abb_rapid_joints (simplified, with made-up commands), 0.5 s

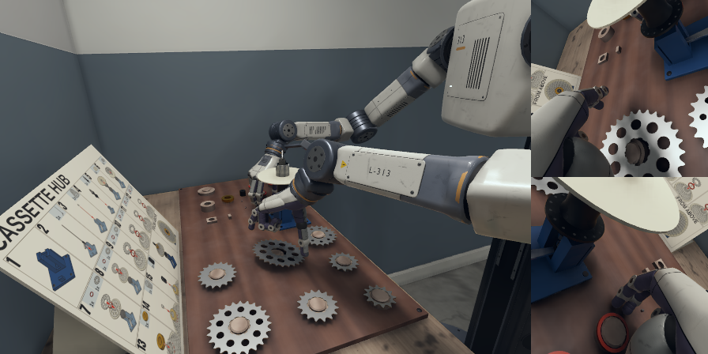R joints 39 24 -45 81 57 -61 -23, 599 -85 849, 1 1 -100, 57 82 1, 54, tips 15 12 124, 24 81 125, 7 82 125, -10 40 66, -21 39 59. L joints 47 53 -69 109 42 -49 22, 533 182 879, 9 6 -99, -80 60 -3, 96, tips 16 13 123, 25 -134 107, 4 -130 119, -10 -40 66, -22 -39 59. Torso joints 755. Base. Camera 488 693 1210, 13 -93 -34, -99 -13 -5
T_ROB_R: MoveAbsJ [39.4,24.4,-44.8,81.1,56.6,-61.5,-23.1], v10, fine, tool0;
T_ROB_R: g_MoveTo 54.1;
T_ROB_R: Set_thumb [15.1,12.5,124.4];
T_ROB_R: Set_index [24.2,81.5,125.5];
T_ROB_R: Set_middle [6.6,81.6,125.3];
T_ROB_R: Set_ring [-9.7,40.3,65.7];
T_ROB_R: Set_little [-21.3,38.9,59.4];
T_ROB_L: MoveAbsJ [47.0,53.3,-69.1,109.4,42.4,-49.0,22.5], v10, fine, tool0;
T_ROB_L: g_MoveTo 96.0;
T_ROB_L: Set_thumb [15.5,12.7,122.6];
T_ROB_L: Set_index [24.8,-134.3,107.0];
T_ROB_L: Set_middle [4.0,-129.8,118.9];
T_ROB_L: Set_ring [-9.8,-40.3,65.7];
T_ROB_L: Set_little [-21.6,-39.4,59.4];
Set_torso [755.3];
Set_base [0.0,0.0,0.0];

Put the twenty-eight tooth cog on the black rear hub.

T_ROB_R: MoveAbsJ [39.4,24.4,-44.7,81.2,56.6,-61.5,-23.1], v10, fine, tool0;
T_ROB_R: Set_thumb [15.0,12.0,123.7];
T_ROB_R: Set_index [24.2,81.6,125.6];
T_ROB_R: Set_middle [6.6,81.5,125.0];
T_ROB_R: Set_ring [-9.8,40.3,65.5];
T_ROB_R: Set_little [-21.0,39.0,59.0];
T_ROB_L: MoveAbsJ [53.6,54.3,-75.3,105.9,58.9,-44.1,-7.6], v60, fine, tool0;
T_ROB_L: Set_thumb [15.4,12.8,122.5];
T_ROB_L: Set_index [24.9,-136.3,105.1];
T_ROB_L: Set_middle [4.1,-130.2,118.7];
T_ROB_L: Set_ring [-9.9,-40.3,65.3];
T_ROB_L: Set_little [-21.4,-39.4,58.9];
Set_base [0.0,-0.1,0.0];
